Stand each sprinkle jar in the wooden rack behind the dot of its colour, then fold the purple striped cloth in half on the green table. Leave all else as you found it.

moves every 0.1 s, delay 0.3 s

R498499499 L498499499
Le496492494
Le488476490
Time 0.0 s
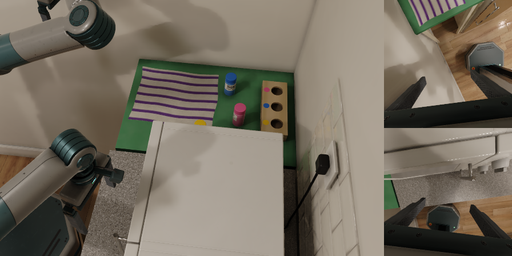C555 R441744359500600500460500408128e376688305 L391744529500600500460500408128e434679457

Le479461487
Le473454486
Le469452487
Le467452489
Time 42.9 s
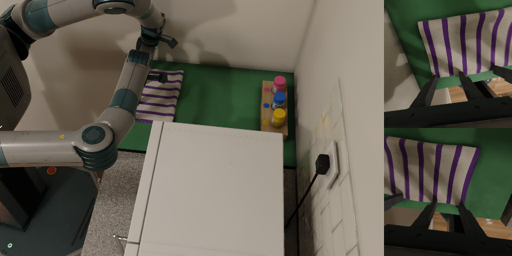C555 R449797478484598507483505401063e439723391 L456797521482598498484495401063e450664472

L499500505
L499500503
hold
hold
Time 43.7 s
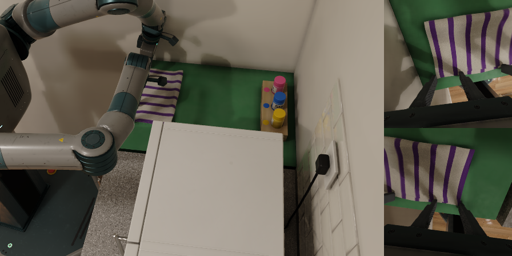C555 R449797475484598508484505401063e439723388 L457797524482598498484495401064e451666473

R515434496 L514434489e469475475
R521435495 L519435488e471479477
R517452496 L516452491
R510472498 L510472494
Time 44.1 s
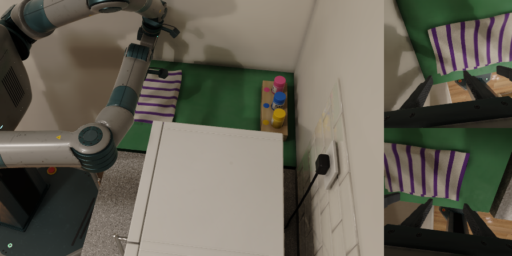C555 R450784475484598508483506402088e439717387 L459784522482598498484495401088e446660468

hold
hold
hold
hold
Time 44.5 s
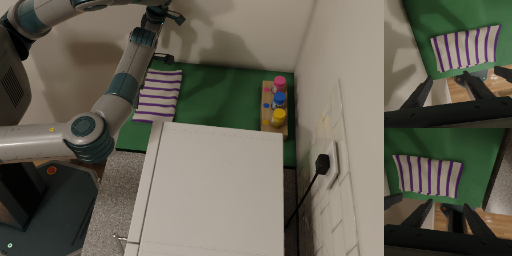C555 R455770474484598508483506402088e438707388 L463770520482598498484495401088e438654463

R499499499
hold
hold
hold
hold
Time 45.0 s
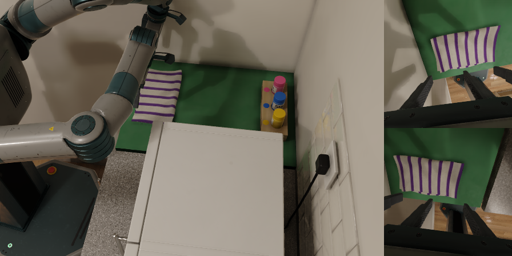C555 R456769474484598508483506402088e438707388 L464770520482598498484495401088e437654462

hold
hold
hold
hold
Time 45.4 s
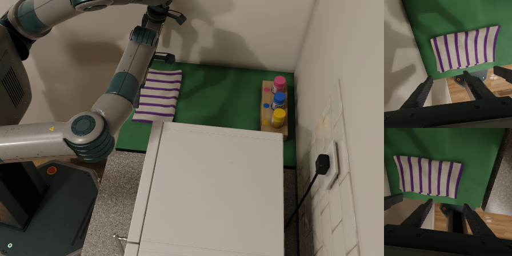C555 R456769474484598508483506402088e438707389 L464770520482598498484495401088e437654462

hold
hold
hold
hold
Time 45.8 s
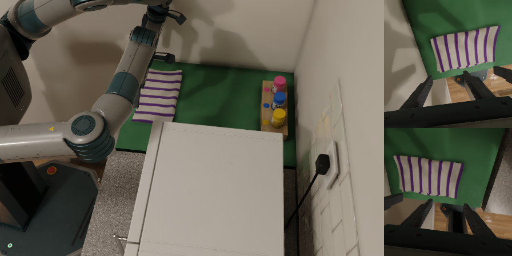C555 R456769474484598508483506402088e438707389 L464770520482598498484495401088e437654462

done
